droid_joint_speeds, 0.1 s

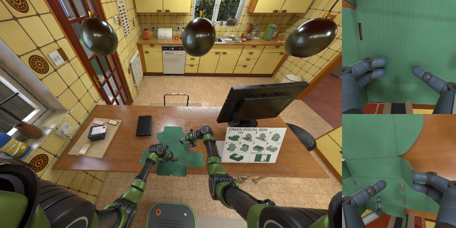R joints -1 18 68 55 -87 86, 570 -91 57, 1 26 -97, 1 -97 -26, 48, tips 0 -33 129, 12 32 130, -12 32 129. L joints -15 -2 88 39 -73 97, 449 51 4, 7 0 -100, 1 -100 0, 48, tips 0 33 130, 12 -31 131, -12 -33 131. Torso joints 752. Base. Camera 109 3 927, 68 4 -74, 6 -100 0

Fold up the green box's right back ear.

[-0.06, -0.05, -0.07, 0.36, 0.14, -0.21, 0.67, 0.000, 0.000, 0.000, 0.000, 0.000, 0.000, 0.000, 0.000, 0.000, -0.01, 0.00, 0.00, 0.00, 0.00, 0.01, 0.54, 0.000, 0.000, 0.000, 0.000, 0.000, 0.000, 0.000, 0.000, 0.000, -0.001, 0.000, 0.000, 0.00]
